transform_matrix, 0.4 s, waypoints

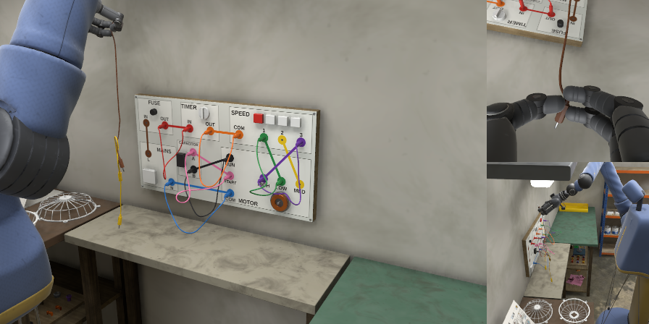R 746 195 1472, 81 2 -58, -9 99 -10, 0, tips 0 -15 158, 15 3 161, -15 7 160. Base. Camera -398 -933 1526, 83 48 -29, 50 -87 -1
matrix: -0.572 -0.091 0.815 0.746 -0.131 0.991 0.019 0.195 -0.809 -0.096 -0.579 1.472; gripper: 0.000; thumb: 0.000 -0.015 0.158; index: 0.015 0.003 0.161; middle: -0.015 0.007 0.160
base: 0.000 0.000 0.000

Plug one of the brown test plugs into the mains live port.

matrix: -0.491 -0.088 0.867 0.748 -0.133 0.991 0.025 0.194 -0.861 -0.103 -0.498 1.487; thumb: 0.000 0.008 0.141; index: 0.015 -0.016 0.146; middle: -0.015 -0.014 0.146
